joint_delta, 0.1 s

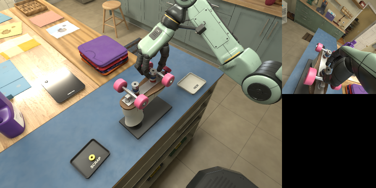R joints -1 25 98 38 -107 -59, 605 131 263, 1 0 -100, 24 97 0, 33, tips 20 30 149, 31 82 150, 8 82 149, -13 49 80. Torso joints 841. Camera 269 484 704, 49 -42 -76, -68 -74 -3

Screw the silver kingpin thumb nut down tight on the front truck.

R500529452525458418492t500504501i500496500m500497500r500500500
